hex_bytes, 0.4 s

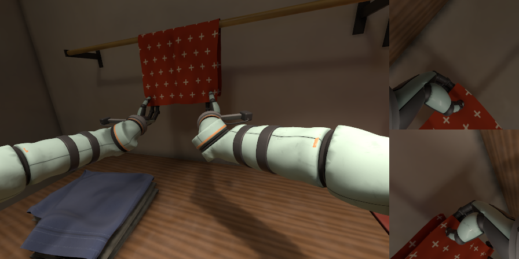R 45 52 505, 0 -77 64, 0 64 77, 9, tips 14 31 102, 17 52 104, 4 54 104. L -159 64 585, 20 -77 61, -24 -64 -73, 15, tips 13 -27 103, 18 -53 104, 3 -55 105. Base. Head 9 -11. Camera 1122, -2 29 96, 100 7 0

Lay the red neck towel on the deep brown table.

7FD7FC7FF800800800E4F7F97E48198037FA80C7FE7FA80D800800800800800800D437FE7DA8017FB8197FD80080E808800800800800800
